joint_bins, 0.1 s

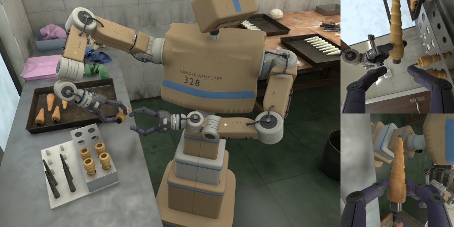R joints -38 136 16 97 -33 75 29, 310 -310 206, -39 61 -68, -30 62 73, 26, tips 0 -22 146, 0 21 146. L joints 71 -1 -106 95 21 -18 54, 334 -248 212, 22 -98 0, 23 5 -97, 38, tips 0 27 146, 0 -27 147. Torso joints 495. Base. Camera 1025 70 863, -75 -19 -63, -24 97 0

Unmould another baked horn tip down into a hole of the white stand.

128 128 128 128 128 128 128 23 128 128 128 128 128 128 128 128 128 128 128 128 128 77 128 128 128 128 128 128 128 128 128 128
